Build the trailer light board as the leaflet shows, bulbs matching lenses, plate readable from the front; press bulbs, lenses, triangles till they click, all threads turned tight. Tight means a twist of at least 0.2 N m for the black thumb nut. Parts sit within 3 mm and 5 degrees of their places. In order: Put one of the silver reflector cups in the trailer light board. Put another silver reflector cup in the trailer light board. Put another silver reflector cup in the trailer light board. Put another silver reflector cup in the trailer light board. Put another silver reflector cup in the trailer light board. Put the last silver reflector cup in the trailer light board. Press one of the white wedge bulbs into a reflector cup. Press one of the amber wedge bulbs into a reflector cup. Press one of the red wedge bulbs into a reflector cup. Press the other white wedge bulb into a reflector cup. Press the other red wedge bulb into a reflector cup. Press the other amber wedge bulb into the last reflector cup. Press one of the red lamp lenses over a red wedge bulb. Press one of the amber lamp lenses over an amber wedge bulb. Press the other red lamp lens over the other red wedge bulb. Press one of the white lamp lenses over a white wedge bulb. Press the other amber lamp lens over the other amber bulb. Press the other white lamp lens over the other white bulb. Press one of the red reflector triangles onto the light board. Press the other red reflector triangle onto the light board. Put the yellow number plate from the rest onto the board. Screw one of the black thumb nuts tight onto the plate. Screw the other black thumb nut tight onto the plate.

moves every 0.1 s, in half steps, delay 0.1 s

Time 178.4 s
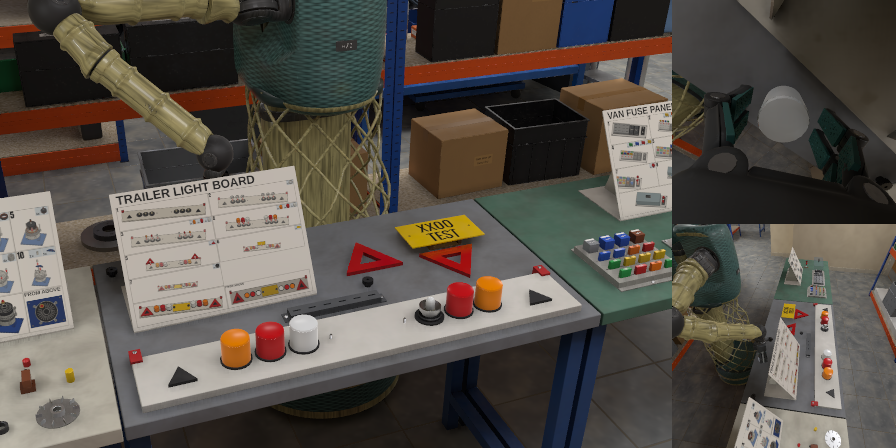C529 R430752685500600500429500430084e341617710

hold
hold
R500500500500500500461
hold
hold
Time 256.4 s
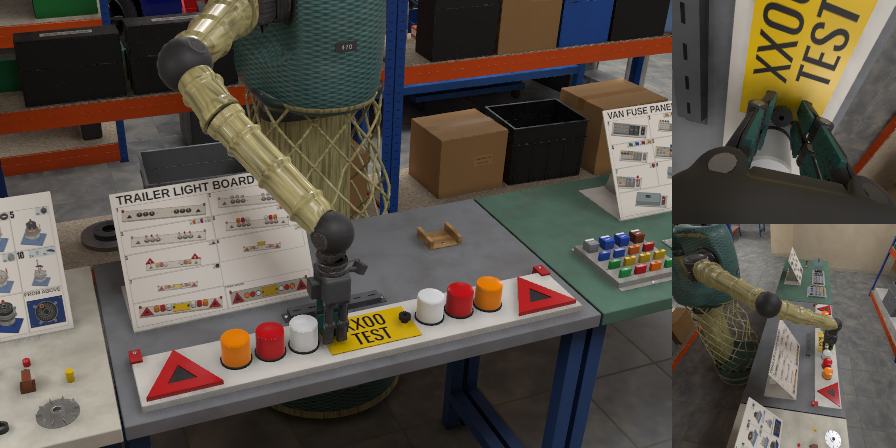C529 R499752593499600501534501406031e422633661

R522498515
R504498517
R481498510
R468498498
R463498496e474502505
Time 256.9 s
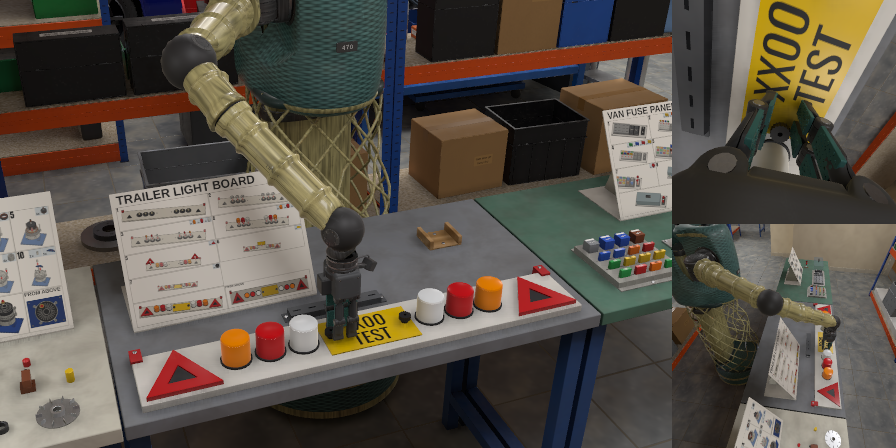C529 R503752596500600500535500406030e423631660

R470498494e479508505
R482498486
R501498481
R521498491
R532498500
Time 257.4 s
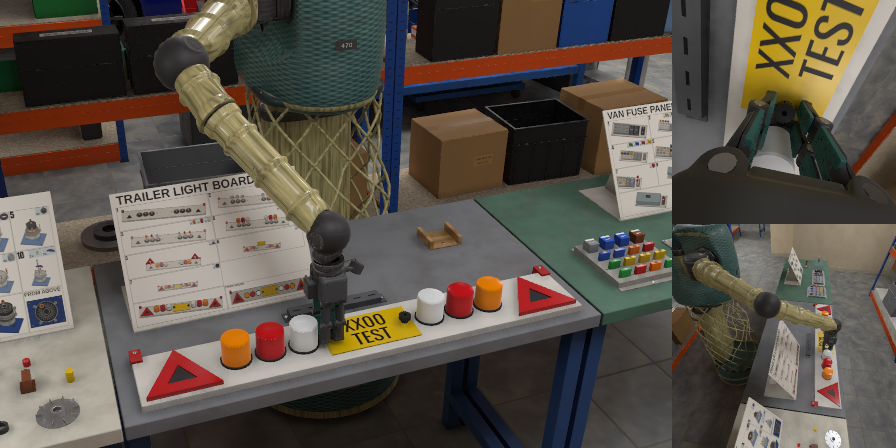C529 R497752593500600501535501406030e421633661

R537498504
R538498508
R522498515
R503498519
R482498508e472498506
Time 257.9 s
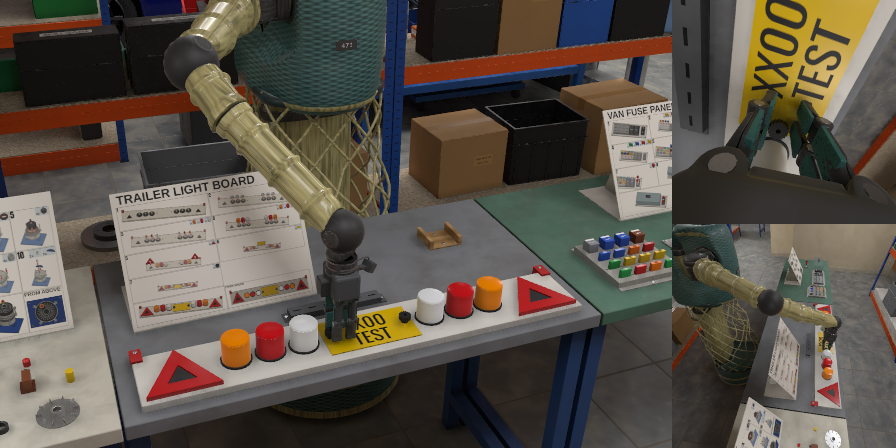C529 R504752596499600501534501406029e425631660

R468498498
R463498496
R467498496
R477498499
R490498504
